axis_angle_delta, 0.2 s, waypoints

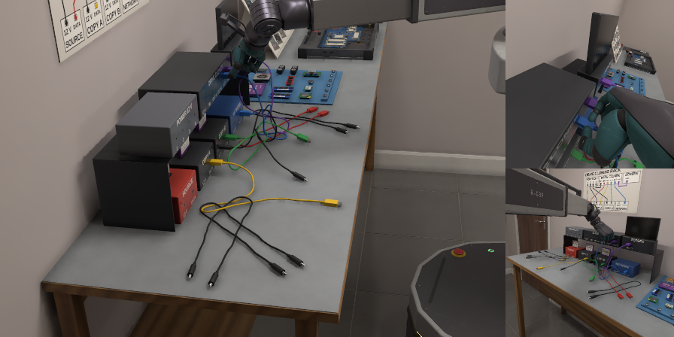R 751 340 191, 41 22 -88, 29 -95 -10, 0, tips 18 34 107, 19 55 104, 7 33 70, -8 29 64, -17 31 57. Base. Camera 2 1821 777, 38 -80 -46, -91 -41 -4

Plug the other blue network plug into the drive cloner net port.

position: 0.0 0.1 -0.1; rotation: -0.24 0.90 0.36 0.4; thumb: 0.2 1.9 -1.6; index: 0.5 -2.2 -1.8; ring: 0.0 0.0 -0.1; little: 0.1 0.0 0.1
base: 0.0 0.0 0.0
